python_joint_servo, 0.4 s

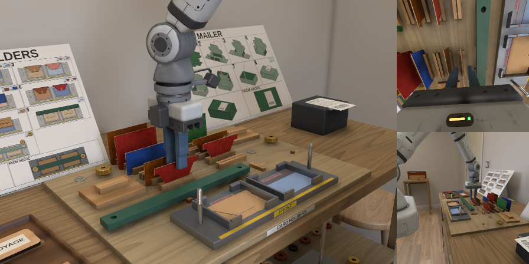R joints -13 38 105 0 37 115, 575 117 889, 0 0 -100, -98 21 0, 22. Torso joints 524. Base. Camera 101 644 1191, 59 -74 -33, -79 -62 -2
arm.servo_j([-0.223, 0.664, 1.836, 0.005, 0.642, 1.999])
arm.gripper.move(0.022)
torso.move(0.524)
base.move(0.000, 0.000, 0.000)

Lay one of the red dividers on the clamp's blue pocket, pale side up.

arm.servo_j([-0.225, 0.663, 1.837, -0.006, 0.640, 2.010])
arm.gripper.move(0.000)
